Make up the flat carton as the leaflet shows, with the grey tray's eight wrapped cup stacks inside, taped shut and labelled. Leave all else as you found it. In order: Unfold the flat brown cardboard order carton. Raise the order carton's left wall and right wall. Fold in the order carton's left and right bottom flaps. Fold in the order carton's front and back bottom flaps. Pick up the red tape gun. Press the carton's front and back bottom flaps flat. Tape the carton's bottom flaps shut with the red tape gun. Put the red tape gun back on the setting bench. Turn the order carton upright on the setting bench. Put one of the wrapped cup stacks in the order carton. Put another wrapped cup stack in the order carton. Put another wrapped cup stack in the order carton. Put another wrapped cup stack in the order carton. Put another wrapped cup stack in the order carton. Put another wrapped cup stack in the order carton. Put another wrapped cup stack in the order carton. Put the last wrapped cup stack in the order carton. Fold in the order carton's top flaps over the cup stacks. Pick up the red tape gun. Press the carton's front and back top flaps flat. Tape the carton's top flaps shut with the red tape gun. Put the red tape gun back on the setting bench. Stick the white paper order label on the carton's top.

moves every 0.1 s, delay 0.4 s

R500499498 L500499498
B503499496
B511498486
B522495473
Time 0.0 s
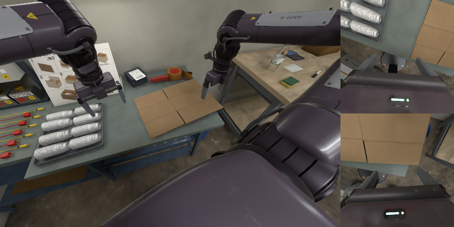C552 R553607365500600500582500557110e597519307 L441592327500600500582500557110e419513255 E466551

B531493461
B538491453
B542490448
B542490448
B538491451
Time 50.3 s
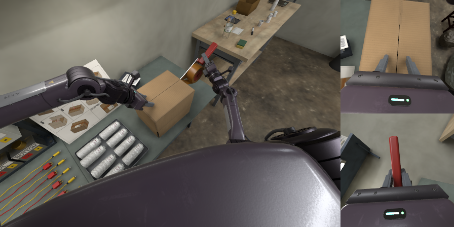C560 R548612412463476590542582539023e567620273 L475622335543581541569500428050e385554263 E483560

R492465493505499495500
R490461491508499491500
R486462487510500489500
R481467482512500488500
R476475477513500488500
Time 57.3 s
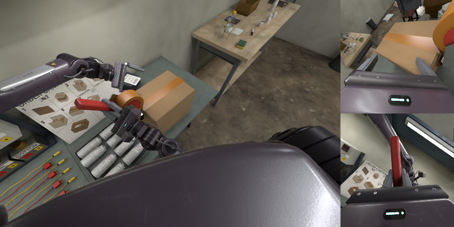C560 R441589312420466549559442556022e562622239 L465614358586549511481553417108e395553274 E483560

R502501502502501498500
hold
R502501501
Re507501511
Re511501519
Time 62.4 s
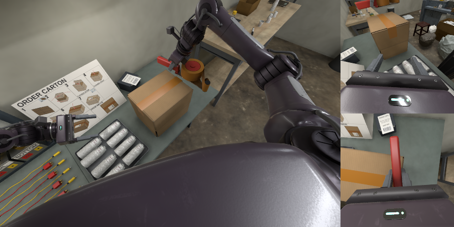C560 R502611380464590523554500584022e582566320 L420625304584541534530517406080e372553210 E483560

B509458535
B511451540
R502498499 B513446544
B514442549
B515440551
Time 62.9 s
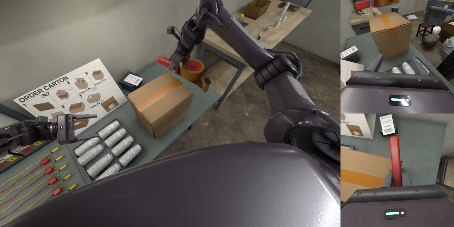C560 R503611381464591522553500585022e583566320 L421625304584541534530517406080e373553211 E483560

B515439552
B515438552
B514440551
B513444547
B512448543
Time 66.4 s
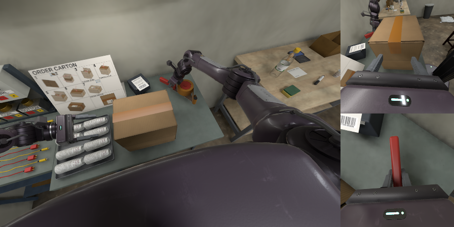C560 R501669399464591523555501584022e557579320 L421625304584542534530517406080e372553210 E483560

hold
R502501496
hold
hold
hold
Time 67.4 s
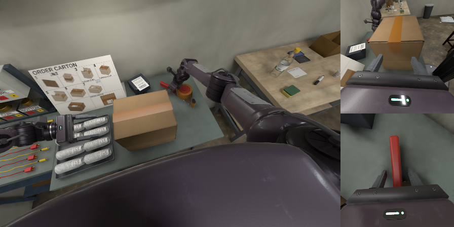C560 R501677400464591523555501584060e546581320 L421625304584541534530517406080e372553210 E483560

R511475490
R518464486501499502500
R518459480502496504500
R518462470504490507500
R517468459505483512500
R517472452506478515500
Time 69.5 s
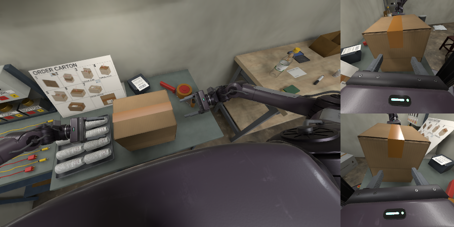C560 R515642334406528481475483595080e613577289 L422641309592526529525517405080e374566228 E483560

hold
hold
hold
hold
R503499499
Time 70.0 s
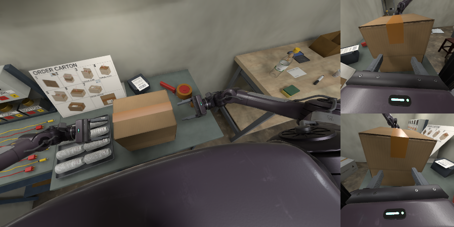C560 R514644333405523480475482595080e612578290 L423644310593523528524517405080e374567230 E483560

hold
R501500500
hold
hold
R488501495 L514502503
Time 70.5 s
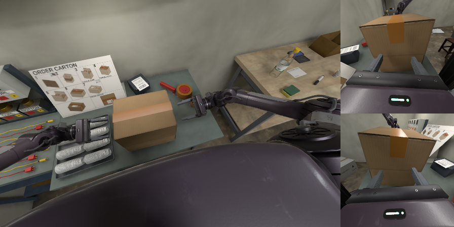C560 R514644333405523480475482595080e612578290 L423644310593524528524517405080e374567230 E483560

R476503492 L526504506
R475504492 L527504506
R480502493 L522503505
R485501494 L516501503
R489497496498500500500 L512497501499500499500
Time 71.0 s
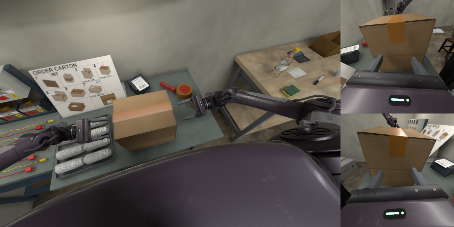C560 R511645332405523480475482595080e610580291 L427645311593524528524517405080e375569231 E483560

R494483497491499501500 L508483500493500495500
R494469496482499502500 L510470499485500489500
R494470495475500501500 L511470499478500487500
R495477495470500499500 L511477499474499487500
R495482496468501497500 L511482499471498487500
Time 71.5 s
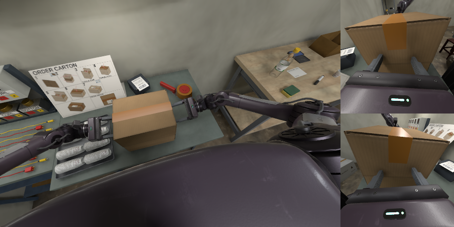C560 R503645331405523479475485596080e609582291 L435645313593523528525514404080e375570232 E483560

R495485496468502496500 L511485499470497487500
R495489496468503496500 L511489499471496487500
R495492495468504496500 L511491498471495487500
R495494495468505496500 L510494498470495488500
R495496496468505495500 L510496499470494488500e502510491
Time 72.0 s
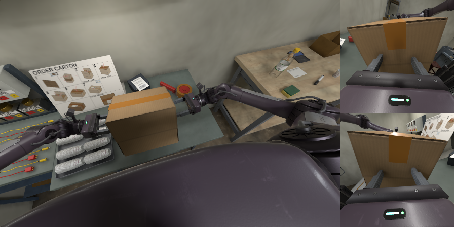C560 R504633330405513470476535590080e608583291 L436633312597512522525465410080e375570229 E483560

R495497497469506494500e500511489 L510497499470493489500
R496498497469506494500 L510497499470493489500
R496499496469506493500 L510498499470494490500
R496501496469505492500 L509500500469494491500
R495502496469505491500 L509502500469494491500
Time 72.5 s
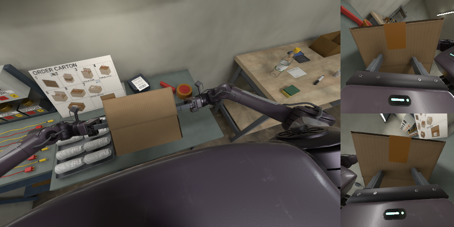C560 R504629330404502472486583555080e608588287 L437629311597501526516417446080e376575224 E483560

R495504497469505490500 L510504499469495491500
R496505497469504490500 L510504499469495492500
R496506496470504490500 L510504499469495493500
R496507495470504489500 L510506499469496493500
R496508495469503489500 L510508498468497493500
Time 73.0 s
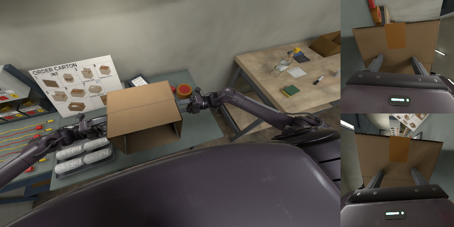C560 R505630330402501480501600499080e608593280 L438630311593500536500400501080e378579217 E483560

R496512495469502489500 L510511499468497493500
R496516496470502488500 L510515499469497493500
R496519496470501488500e490506509 L510519499469498493500e508516506
R496522495470500488500e487506513 L510522499469498493500e513525509
R496525495471500489500e485508514 L510524499470498493500e519532510
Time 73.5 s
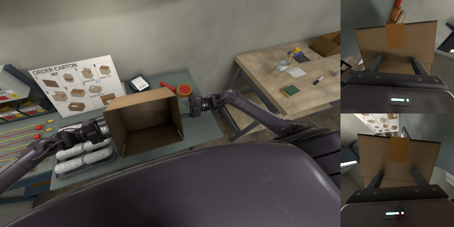C560 R506634330402510485517581444080e607596277 L439635310591510541484419557080e378580214 E483560

R496526495474500490500e483508515 L510525498473498494500e523535513
R495525495481500492500 L510524498480499495500e520528515
R495522495487500495500 L510522499487499497500e514518515
R494517495494500497500 L509517500494499498500e510513512
R494511495498499499500 L508510500498500499500e508510508
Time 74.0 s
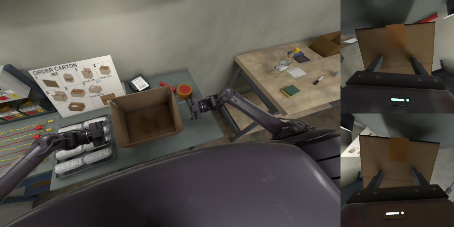C560 R507647330404521479527534410080e601599282 L440647309591522536473466590080e385592218 E483560

R494506495 L508505500e506507505
hold
hold
R493500496
R495499497 L506499501
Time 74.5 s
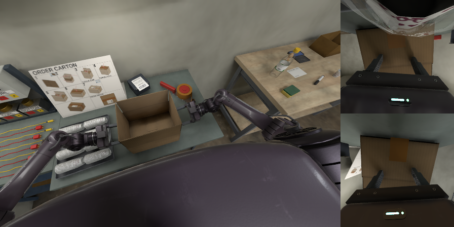C560 R508656329406524475529517406080e597600285 L441656309591525533471483594080e389597222 E483560

R503497500500500500500 L497498500
R513495503502500501500 L487496498501501500482e500499506
R519492505509499504500 L479494495505503505500e496494506
R517489502518497508500 L480492493511506510500e490487504
R512487499527496512500 L482492493518510516500
R508486497534495515500 L485492493524513522500
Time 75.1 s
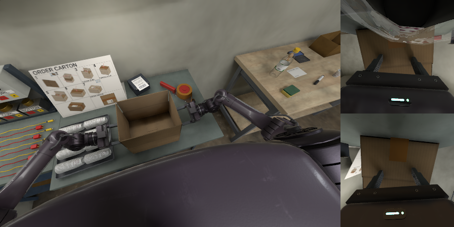C560 R509656330406524476529519406080e598599286 L439656309592524532471482594080e389597223 E483560

R507486496537494516500 L485491493527515525500
R507486495537494516500 L485490493528516525500
R507485496537494516500 L485490494528516526500
R507485496537494516530 L485490495528515526500
R507486494537493515500 L485490495528516525500
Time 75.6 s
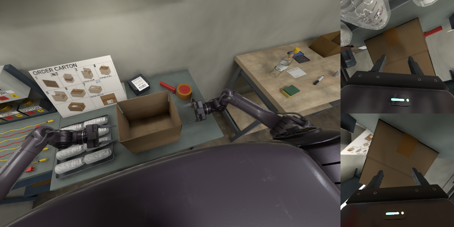C560 R516650331404515478526564428080e604594285 L429653306587541527497449586062e382587220 E483560

R507487492538493513500 L486491494527517524500
R505489491539493511500 L487494492524521523500
R504490490539493508500 L488498488519525522500
R503491490539493506500 L489503485513530521500
R503492489540493505500e514476499 L490507482508533520500
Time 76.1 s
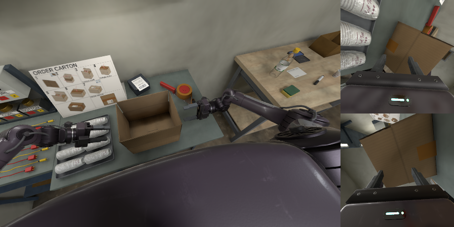C560 R520643329404503472506599491080e607587290 L421648303569565531551425542062e376573210 E483560

R503492489540493504500 L490509481506535520500
R503492490540493504500 L490509480505536521500
R503492490539493505500 L489509479505536521500
R503491490540493505500 L488509480505536521500
R503491490540493504500 L488508482505536521500e499499510
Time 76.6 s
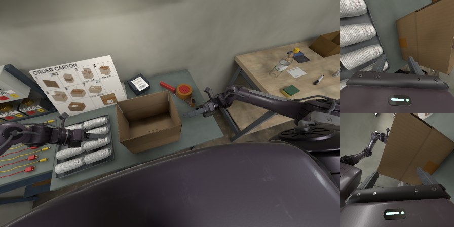C560 R522638324408515465489578562110e614574289 L414649296554582518584448483062e375570213 E483560

R502492492537493504500 L488508483505536520500e498495508
R501495495522496503500 L486508483505536520500e499495504
R501498498507499501500 L487507485504533519500
L493504491503520512500
R500500499 L498501496
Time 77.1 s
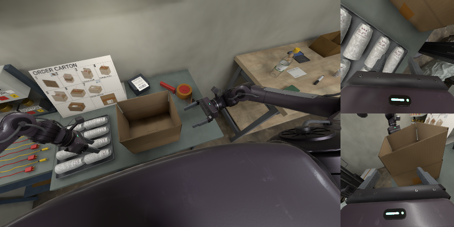C560 R523633319410532471473513596110e621561283 L407654286523597499564485425062e374568218 E483560

L500500498500500501500
hold
L501499499500500500500
hold
hold
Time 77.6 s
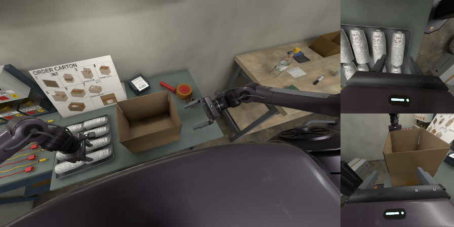C560 R523633318410534473471500596110e622560283 L403656281500600500533500405062e374568217 E483560

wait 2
R500500498
hold
L500500499
hold
L500506500500499500500
L501518500500498500500
L502527500500498500500
L501529500500498500500
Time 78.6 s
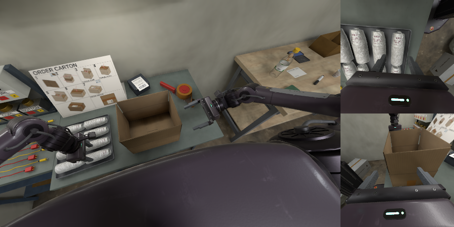C560 R523633318410534473471500596110e622560283 L403656281500600500533500406062e374568217 E483560

L500526499501499500497
L500522498
L500515498
hold
L500500499500500500497
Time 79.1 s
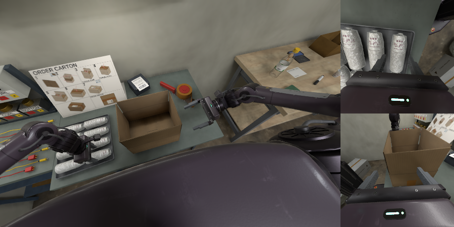C560 R523633318410534473471501596110e622560282 L404668282500600500536500407062e375573219 E483560

hold
L501499500500500500497
hold
L500500499500500500497
hold
